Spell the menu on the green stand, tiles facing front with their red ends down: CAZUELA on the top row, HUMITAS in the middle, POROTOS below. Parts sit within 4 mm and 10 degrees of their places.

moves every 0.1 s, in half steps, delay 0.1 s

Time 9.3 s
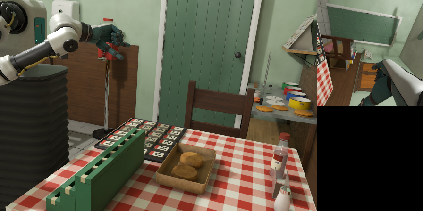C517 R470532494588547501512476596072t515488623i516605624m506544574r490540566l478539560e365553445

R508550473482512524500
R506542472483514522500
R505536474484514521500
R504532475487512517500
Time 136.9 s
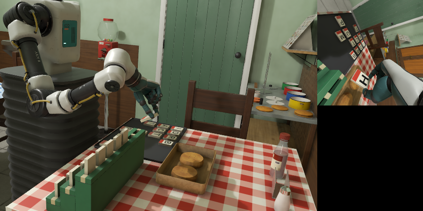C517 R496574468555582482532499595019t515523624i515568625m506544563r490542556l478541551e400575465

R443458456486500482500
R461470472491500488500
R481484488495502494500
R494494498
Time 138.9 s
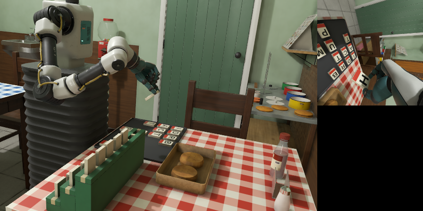C517 R499567511566573481524503597019t515523624i515568625m506545563r490543556l478542551e402572496

hold
hold
hold
hold
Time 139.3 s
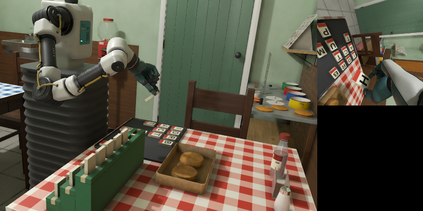C517 R500567509566573482524503597019t514523624i515568625m506545563r490543556l478542551e402572496

hold
hold
hold
hold
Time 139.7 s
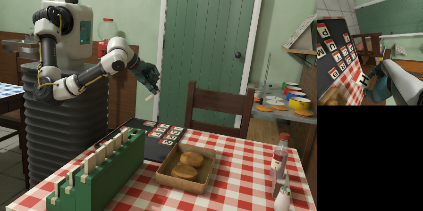C517 R500567510566573482524503597019t514523624i515568625m506545563r490543556l478542551e402572496

R499496504
R494502495498498496500
R483512477498496486500
R467524454497496478500
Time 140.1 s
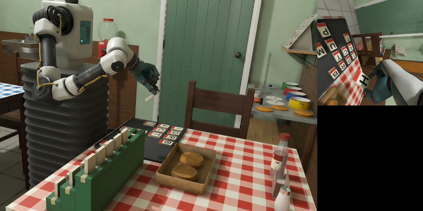C517 R499568508569570482523503597019t514523624i515568625m506545563r490543556l478542551e398572494

R455532437495494468500
R448534430493494464500
R447532431493496464500
R451528436493498467500
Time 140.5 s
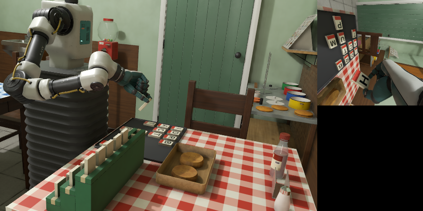C517 R490574495583554483520501598019t514523624i515568625m506545563r490543556l478542551e374565486

R456524446492500471500
R460522451491502473500
R460520454491504475500
R463518453492506478500
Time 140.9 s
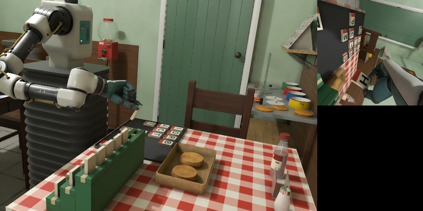C517 R482578484591537480520502598019t514523624i515568625m506545563r490543556l478542551e359557484

R466516456492506478500
R470516457492506478500
R475516460490506480500
R480518464491506483500
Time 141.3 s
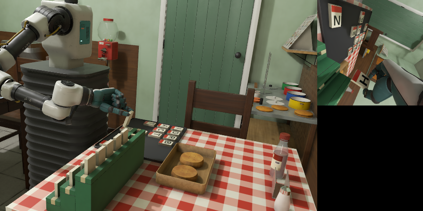C517 R476581475594523475524504597019t514523624i515568625m506545563r490543556l478542551e352554484

R485522468491506485500
R490528474494506488500
R499534484
R505532494
